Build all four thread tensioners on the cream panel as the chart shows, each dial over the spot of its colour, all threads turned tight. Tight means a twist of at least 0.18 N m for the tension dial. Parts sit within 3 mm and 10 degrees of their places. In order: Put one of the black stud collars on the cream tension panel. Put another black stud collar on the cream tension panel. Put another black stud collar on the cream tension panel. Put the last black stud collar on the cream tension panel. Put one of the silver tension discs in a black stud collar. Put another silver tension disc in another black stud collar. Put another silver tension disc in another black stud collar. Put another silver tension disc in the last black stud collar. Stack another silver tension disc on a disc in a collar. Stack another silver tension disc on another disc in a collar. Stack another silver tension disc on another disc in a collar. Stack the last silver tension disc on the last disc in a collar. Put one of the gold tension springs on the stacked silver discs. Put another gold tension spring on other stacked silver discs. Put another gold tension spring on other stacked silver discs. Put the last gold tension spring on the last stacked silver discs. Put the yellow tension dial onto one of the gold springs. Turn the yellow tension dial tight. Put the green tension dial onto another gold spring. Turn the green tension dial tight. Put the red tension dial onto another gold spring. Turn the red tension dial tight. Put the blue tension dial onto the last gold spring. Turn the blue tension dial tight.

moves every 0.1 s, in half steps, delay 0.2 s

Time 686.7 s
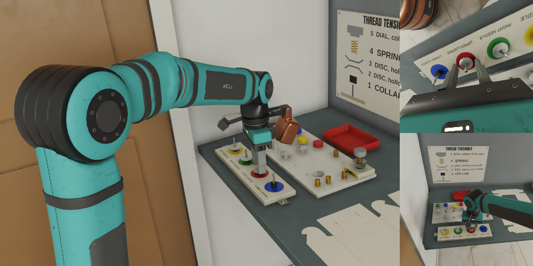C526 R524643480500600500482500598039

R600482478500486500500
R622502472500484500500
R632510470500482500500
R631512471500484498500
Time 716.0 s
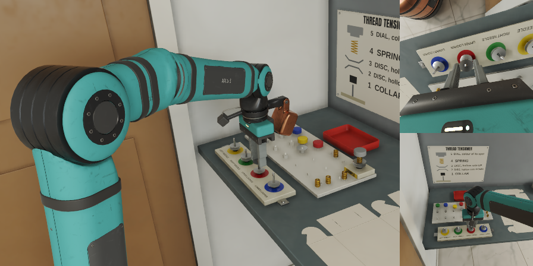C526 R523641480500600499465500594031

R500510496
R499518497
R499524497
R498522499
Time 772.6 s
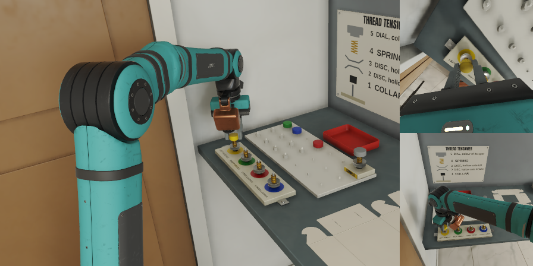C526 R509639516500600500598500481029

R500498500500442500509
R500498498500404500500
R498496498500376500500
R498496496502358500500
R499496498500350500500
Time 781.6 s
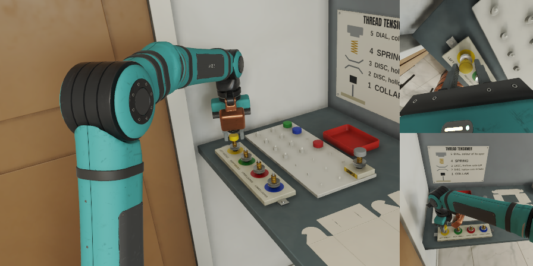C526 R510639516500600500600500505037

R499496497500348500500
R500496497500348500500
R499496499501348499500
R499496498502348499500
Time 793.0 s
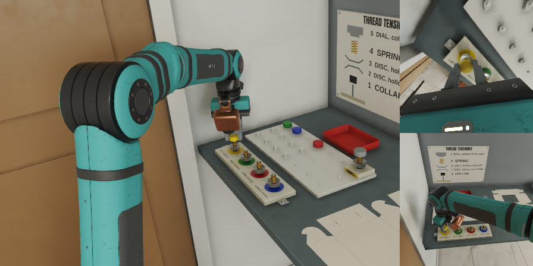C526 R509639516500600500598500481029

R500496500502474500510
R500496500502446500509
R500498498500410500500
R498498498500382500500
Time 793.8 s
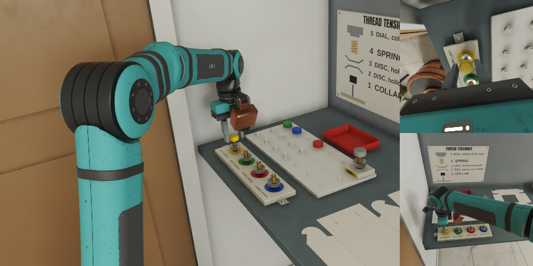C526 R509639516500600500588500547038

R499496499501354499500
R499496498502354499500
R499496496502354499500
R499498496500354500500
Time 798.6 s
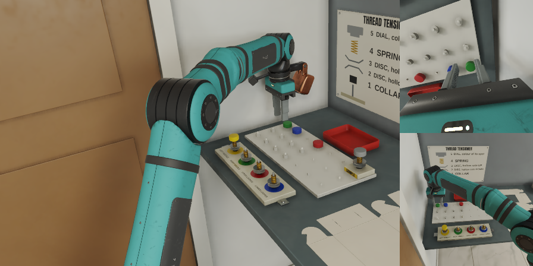C526 R552639545500600500467500594037

R508512503
hold
hold
hold
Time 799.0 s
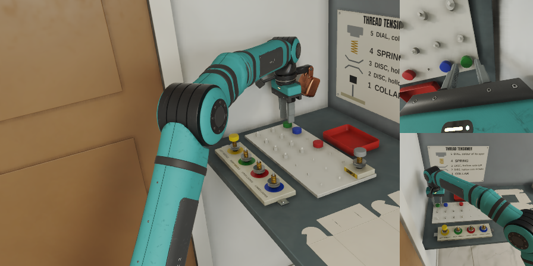C526 R556643548500600500467500594037

R498500499
R498512499
R498524499
R499526497
R499522497
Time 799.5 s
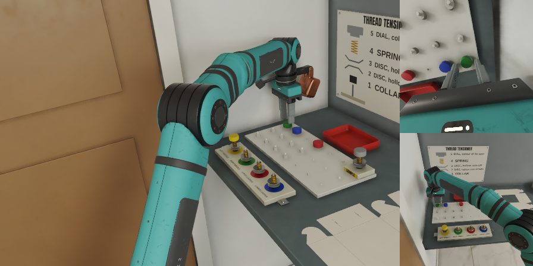C526 R556644548500600500467500594037

hold
hold
hold
R499496497500500500485
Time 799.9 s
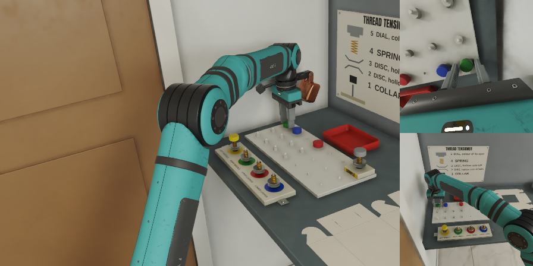C526 R556648548500600500467500594037

hold
hold
hold
hold
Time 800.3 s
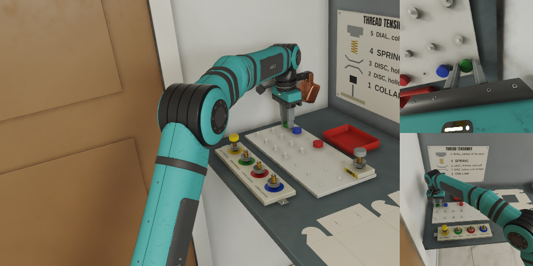C526 R556648548500600500467500594029

hold
R497472497500498500490
R493448491500490500500
R473432467503462499500
R451432437503430499500
R427446409500400500500
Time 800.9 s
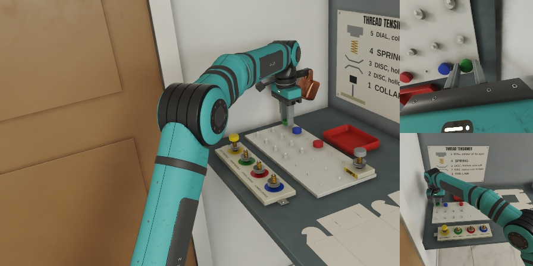C526 R555645547500600499464500593029

R415460392500380500500
R409474385500370500500
R407478379500364500500
R406480378500362500500
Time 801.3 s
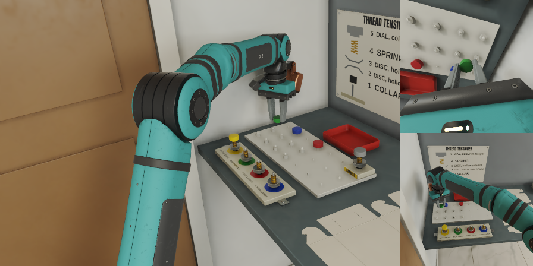C526 R545637534500600500422500562029

R405480379498362501500
R404482381498364500500
R407482385498368500500
R421492399500386500500
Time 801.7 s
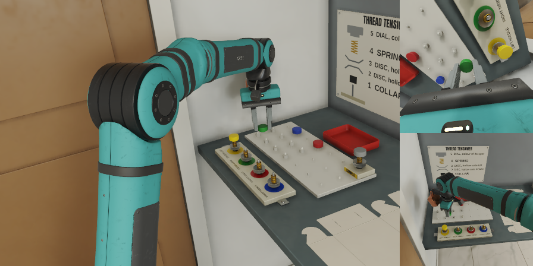C526 R530634515501600500400501492029

R438504419499410502500
R464518451499444502500
R481526476
R492524491
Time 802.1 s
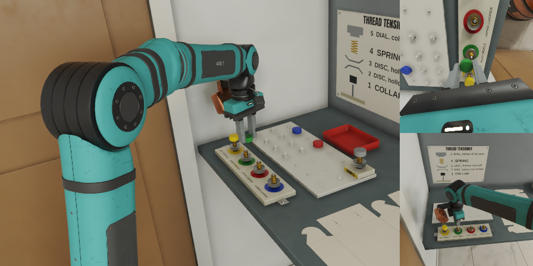C526 R518633500500600501423501436029

R496518496
R499508499
R499502499
hold
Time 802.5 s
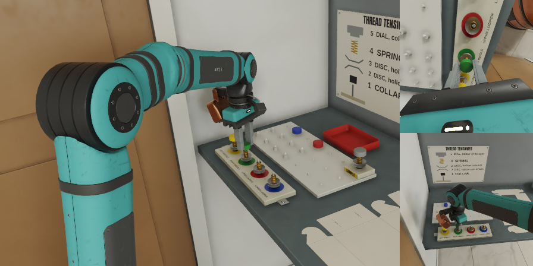C526 R516638498500600500428500430029

hold
R499498499500524500500
R499498499500554500500
R499498499500592500500
R498498499500622500500
R501498498500640500500
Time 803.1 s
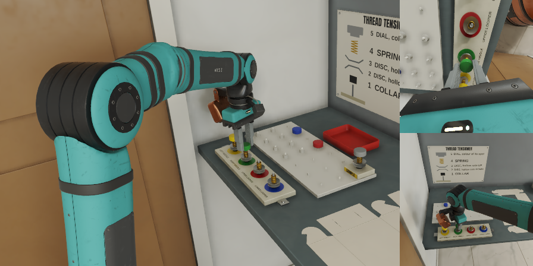C526 R516638498500600500422500438029

R501498498500648500500
R500498498502650500500
R500498498502652500500
R500498498500652500500
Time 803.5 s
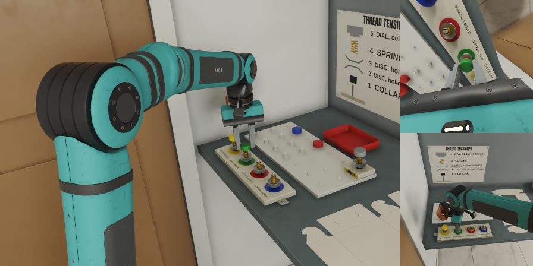C526 R516638498500600500400500503029

R499498498500652500500
R499498498500650500500
R500498497500650500500
R499498497500652500500
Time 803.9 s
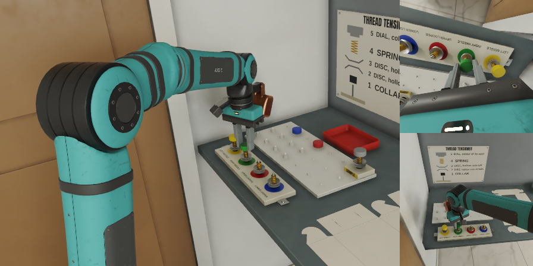C526 R516638498500600500435500576029

R501498498500652500500
R500498498502652500500
R500498498502652500500
R499498498502652499500
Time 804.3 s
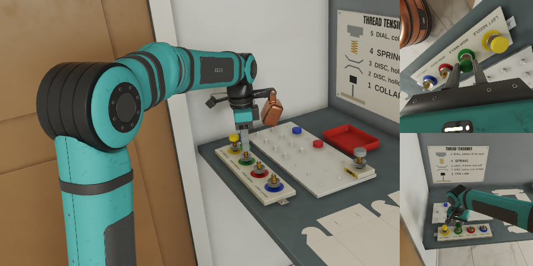C526 R516638498500600500512500599029

R499498498502652499500
R499498499501650499500
R500498497501648498500
R499498497501628498500
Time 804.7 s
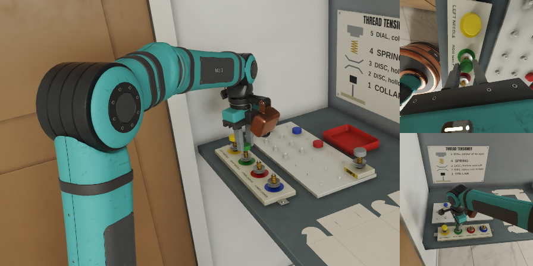C526 R516638498499600500582500558029

R498498498500602500500
R500498498500564500500
hold
R500498498
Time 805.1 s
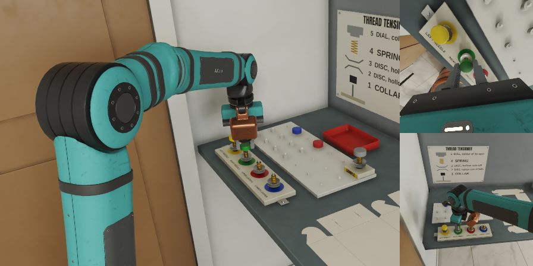C526 R516638498500600500599500488029

R500498498500504498500
hold
hold
hold
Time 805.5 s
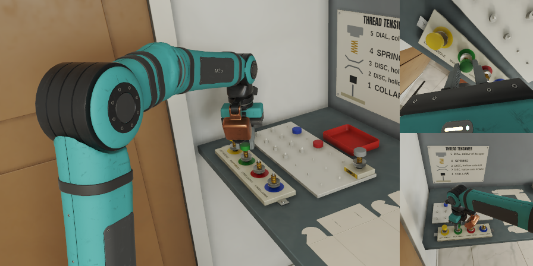C526 R516638498500600500597500474029

R499498498499472498510
R499498498499442498509
R500498498500404498500
R500498498500380498500
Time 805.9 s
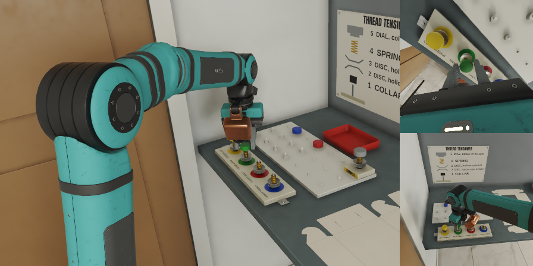C526 R516638498500600500598501480039

R498498498500364500500
R498498498500356500500
R499496497500354500500
R499496497501352498500
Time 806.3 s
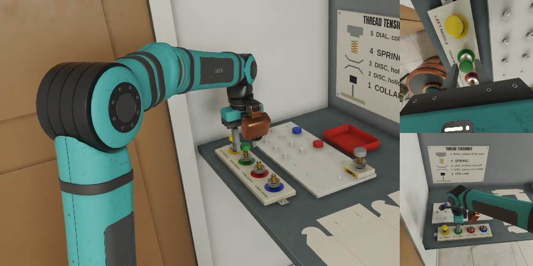C526 R516638498500600500591500542038

R499496499501352499500
R499498498502352499500
R499498498500352500500
R500498498500354500500
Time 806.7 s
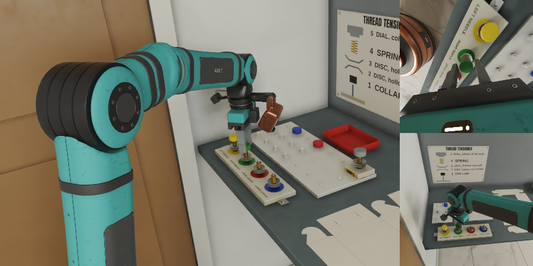C526 R516638498500600500532500595038

R498498498500354500500
R498496498500354500500
R499496497500352500500
R499496497500352500500
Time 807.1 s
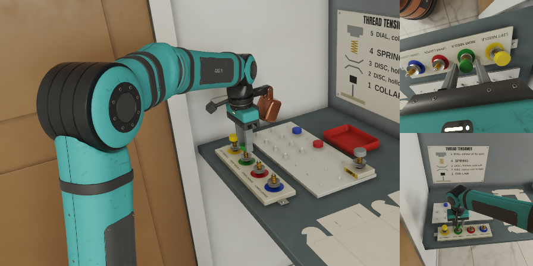C526 R516638498500600500445500583038

R500498497500352500500
R499498498500354500500
R499498498500354500500
R500498498500352500500
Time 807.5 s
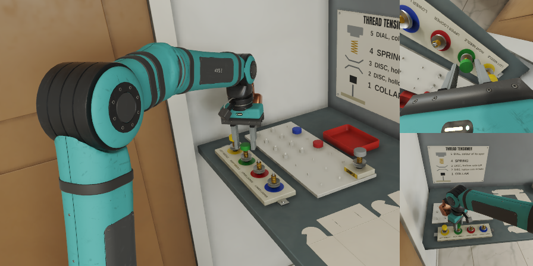C526 R516638498500600500402500517038

R498498498500352500500
R499498498500352500500
R499496497500354500500
R500496497500354500500
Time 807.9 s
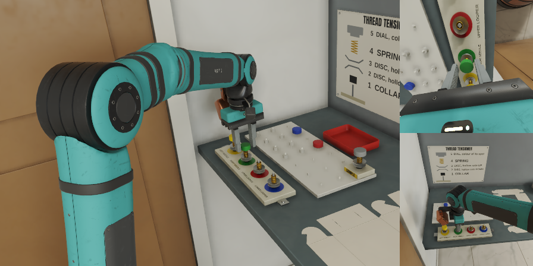C526 R516638498501600500414500449038

R500496497500352500500
R499498498498352501500
R499498498498352501500
R498498498500354500500
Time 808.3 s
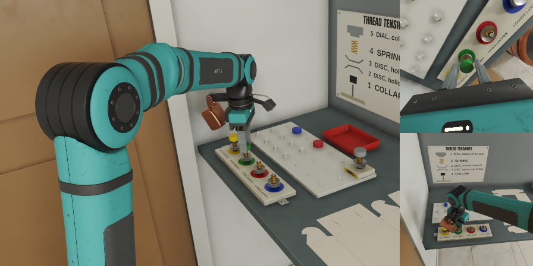C526 R516638498500600500487500401038

R498498498500366500500
R499496498500386500486
R499498497500436500500
R500498497500496500500
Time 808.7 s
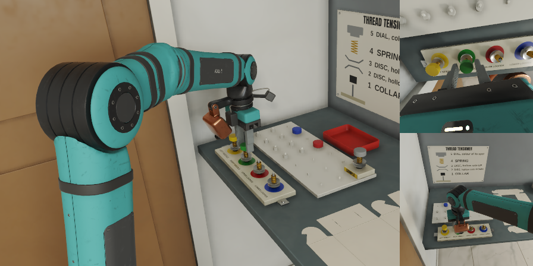C526 R516638498500600500552500415038

R499498499500558500500
R499498499500604500493
R498498499500630500504
R499498497500642500500
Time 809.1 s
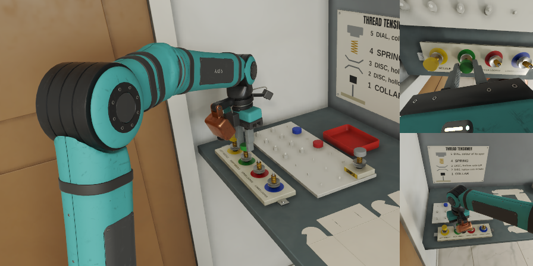C526 R516638498500600500554500416029

R499498497500646500500
R498498498500648500500
R500498498500648500500
R499498498500648500500
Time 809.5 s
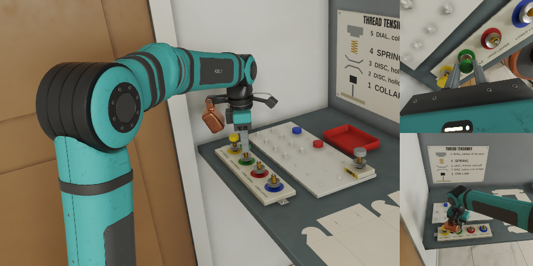C526 R516638498500600500481500402029

R499498498500646500500
R499498498500646500500
R498498499502648501500
R498498499502648501500
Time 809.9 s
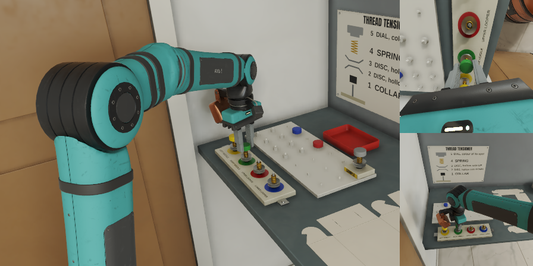C526 R516638498500600500416500446029

R498498499502648501500
R500498498500648500500
R500498498500648500500
R499498498500648500500
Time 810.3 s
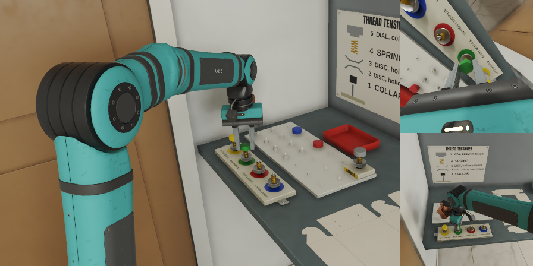C526 R516638498500600500403500524029

R499498498502646499500
R499498499501646499500
R498498499500646500500
R501498498500648500500
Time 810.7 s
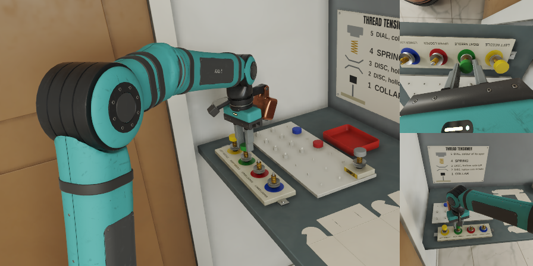C526 R516639498500600500450500587029

R500498498500648500500
R500498498500648500500
R500498498502648500500
R499498498502648499500
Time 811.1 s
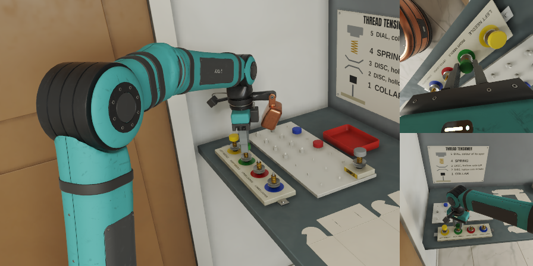C526 R516639498500600500538500593029

R499498498502648499500
R500498497500648500500
R499498497500640500500
R499498497500622500500
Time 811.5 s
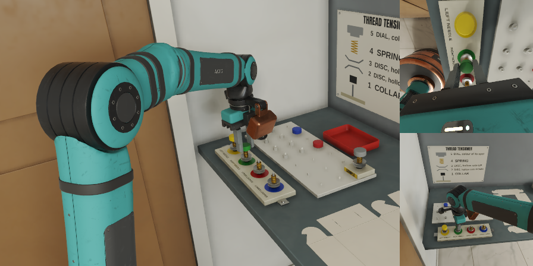C526 R516639498500600500589500546029

R500498498500596500500
R500498498500560500500
hold
hold
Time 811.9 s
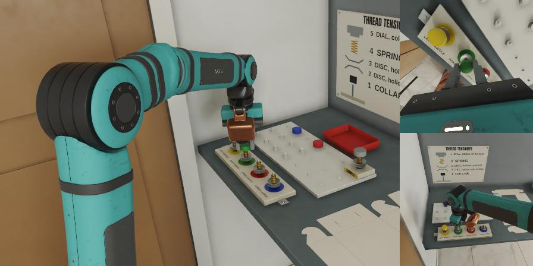C526 R516639498500600500598500482029

hold
hold
R499498498500474500510
R499498498500444500508
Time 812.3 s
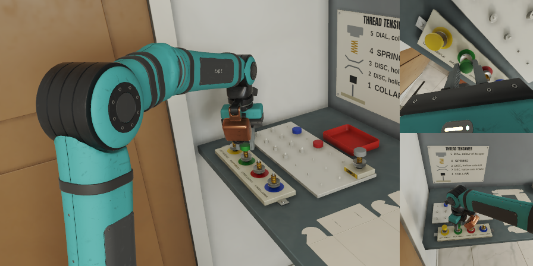C526 R516639498500600500597500474029

R500498498500404500500
R498496498500378500500
R498496498500362500500
R498496498500356500500
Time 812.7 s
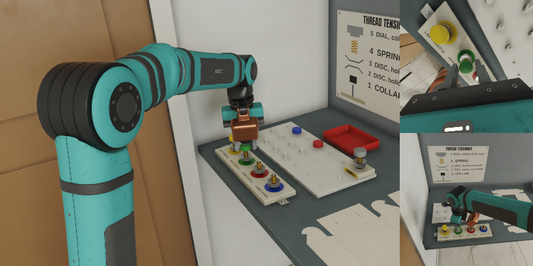C526 R516639498500600500600500506039

R499496497500354500500
R499496497501354498500
R499496499501352499500
R499498498502352499500
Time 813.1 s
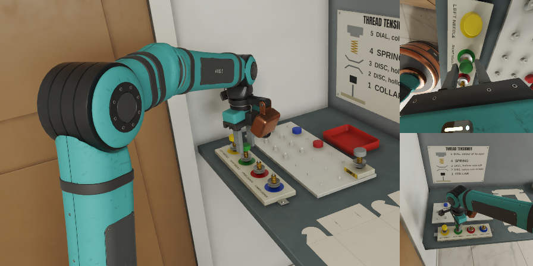C526 R516639498500600500567501575037

R499498498500352500500
R499498496500352500500
R498496496500354500500
R498496498500354500500
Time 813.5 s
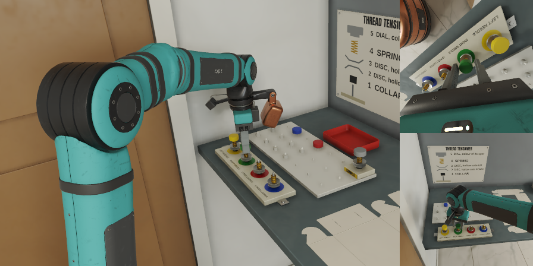C526 R516639498500600500482500598037

R499496497500354500500
R499498497500352500500
R500498497500352500500
R499496498500352500500
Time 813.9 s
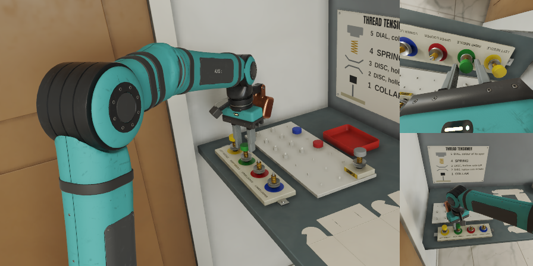C526 R516639498500600500422500563037

R499496498500352500500
R498496498500354500500
R498498498500354500500
R499498498500354500500
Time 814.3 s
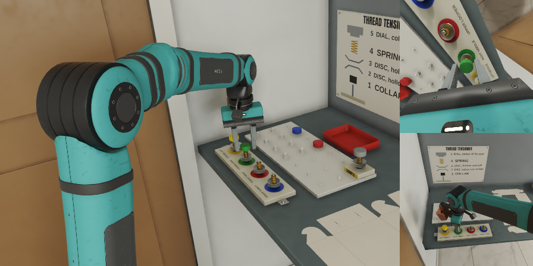C526 R516639498501600500403500477037

R499498497500352500500
R500496497500352500500
R500496497499352501500
R499496498498352501500
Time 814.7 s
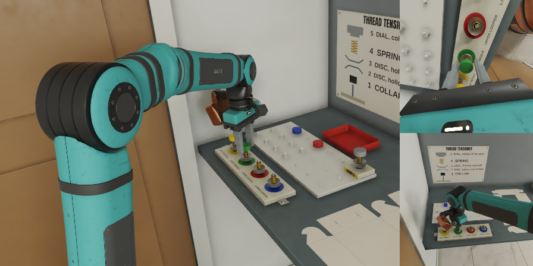C526 R516639498501600500441501420037

R499498498500352500500
R498498498500354500500
R498496498500366500500
R499496498500386500486
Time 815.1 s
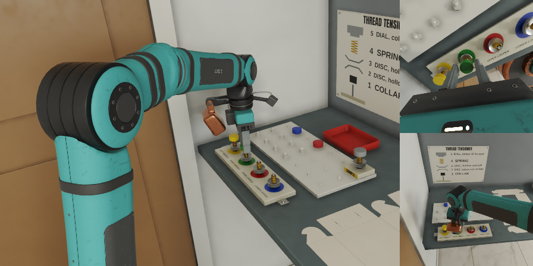C526 R516639498500600500518500402037

R499496497500436500500
R500498497500496500500
R499498499500558500500
R499498499500604500493
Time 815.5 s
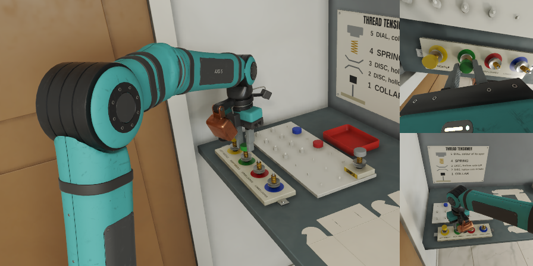C526 R516639498500600500567500425029

R498498499500632500504
R499498497500642500500
R499498497500646500500
R500498498500646500500
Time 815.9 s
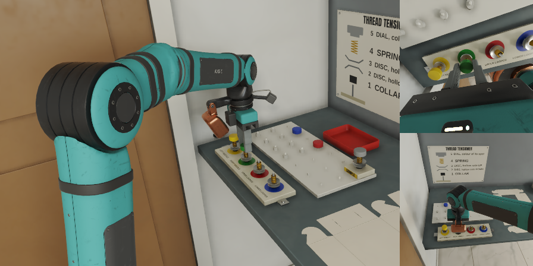C526 R516639498500600500511500401029

R500498498500648500500
R499498498500648500500
R499498498500648500500
R499498498501648502500
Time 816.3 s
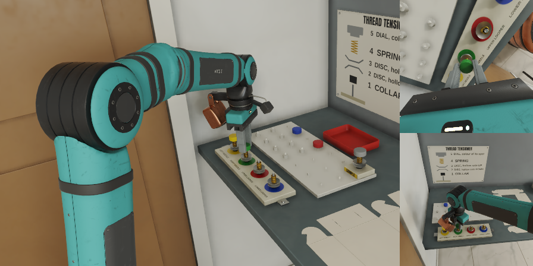C526 R516639498500600500444500417029

R498498499502646501500
R499498497502646501500
R499498498500648500500
R500498498500648500500
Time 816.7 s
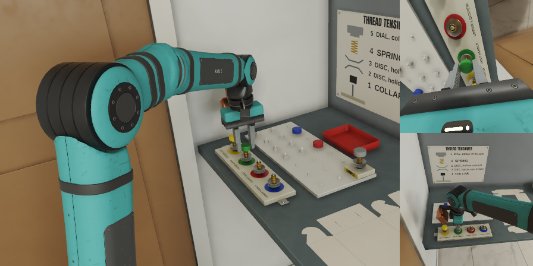C526 R516639498500600500401500484029

R500498498500648500500
R499498498500648500500
R499498498500648500500
R499498499500648500500
